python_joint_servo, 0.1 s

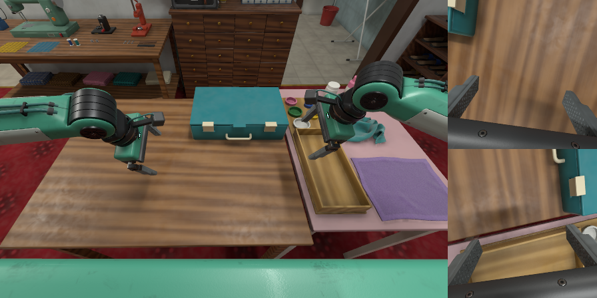R joints 73 64 -67 128 81 -84 -29, 495 -245 231, 25 19 -95, 97 1 25, 110. L joints 98 61 -102 136 75 -69 -12, 460 198 206, 30 -19 -94, -95 -2 -30, 110. Torso joints 635. Base. Head 0 52. Camera 130 0 639, 62 0 -79, 0 -100 0
right.servo_j([1.270, 1.113, -1.173, 2.242, 1.408, -1.459, -0.508])
right.gripper.move(0.110)
left.servo_j([1.712, 1.060, -1.772, 2.379, 1.303, -1.205, -0.211])
left.gripper.move(0.110)
torso.move(0.635)
base.move(0.000, 0.000, 0.000)
head.move(0.001, 0.901)

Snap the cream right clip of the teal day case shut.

left.servo_j([1.713, 1.061, -1.772, 2.381, 1.302, -1.206, -0.209])
